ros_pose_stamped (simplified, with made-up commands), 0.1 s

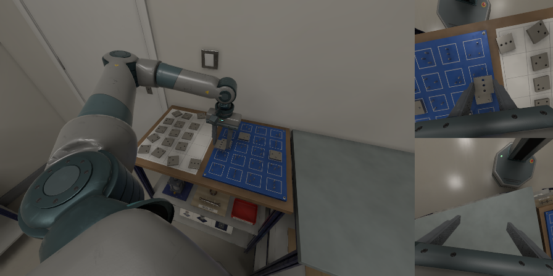R 519 -344 251, 0 0 -100, 0 100 0, 128. L 506 347 64, 0 1 -100, -38 92 0, 50. Base. Head 44 44. Camera 114 57 576, 51 49 -70, 69 -72 0
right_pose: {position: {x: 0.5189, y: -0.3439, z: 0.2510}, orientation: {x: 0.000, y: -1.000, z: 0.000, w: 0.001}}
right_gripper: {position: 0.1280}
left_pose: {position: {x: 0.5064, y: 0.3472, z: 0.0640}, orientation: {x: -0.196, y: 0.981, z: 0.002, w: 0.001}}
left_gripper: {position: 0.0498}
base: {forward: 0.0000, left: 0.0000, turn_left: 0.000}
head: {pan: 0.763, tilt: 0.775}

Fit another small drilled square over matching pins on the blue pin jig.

right_pose: {position: {x: 0.5190, y: -0.3441, z: 0.2512}, orientation: {x: 0.000, y: -1.000, z: 0.000, w: 0.001}}
left_pose: {position: {x: 0.4809, y: 0.2899, z: 0.0637}, orientation: {x: -0.202, y: 0.979, z: 0.000, w: -0.003}}
left_gripper: {position: 0.0403}
base: {forward: -0.0001, left: 0.0001, turn_left: 0.000}
